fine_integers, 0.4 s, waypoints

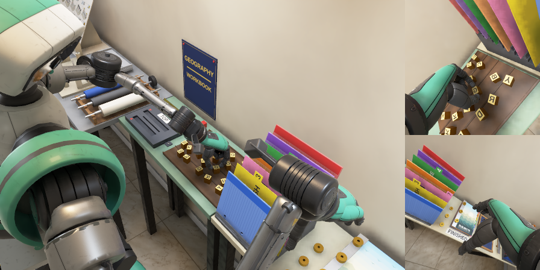R 380 -460 1093, 0 0 -100, 100 0 0, 96, tips 15 -12 123, 21 106 124, 4 106 125, -13 107 122, -28 104 102. L 487 -42 841, -1 1 -100, -95 31 1, 11, tips 15 -29 124, 15 -64 126, 6 -44 75, -10 -40 66, -22 -39 59. Base. Camera 24 -621 1585, 44 63 -64, 82 -58 0
38006,-45951,109268,-22204,-22216,2,9600,1494,-1202,12307,2112,10563,12425,394,10632,12533,-1255,10666,12163,-2815,10435,10224,48671,-4209,84084,-18461,25399,188,1062,1471,-2855,12413,1510,-6435,12553,616,-4399,7456,-990,-4025,6587,-2153,-3922,5939,0,0,0

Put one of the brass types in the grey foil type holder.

37993,-45932,109284,-22205,-22223,4,9600,1492,-1200,12307,2112,10562,12425,393,10631,12533,-1256,10666,12164,-2816,10434,10224,48699,-4231,83442,-18468,25396,165,0,1471,-3355,12413,1510,-5874,12558,606,-4387,7471,-995,-4099,6589,-2120,-3987,5947,-1,-4,-2
